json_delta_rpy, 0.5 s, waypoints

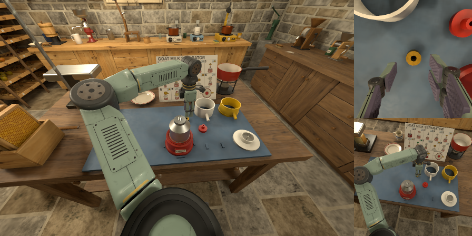R 728 -107 89, 0 -1 -100, -99 -16 0, 50. Base. Head -5 45. Camera 237 -7 529, 70 -6 -71, -9 -100 0

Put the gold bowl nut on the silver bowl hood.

{"arm": {"position": {"x": -1.4, "y": 0.8, "z": -55.7}, "rotation": {"roll": 0.5, "pitch": 0.0, "yaw": 0.0}}}
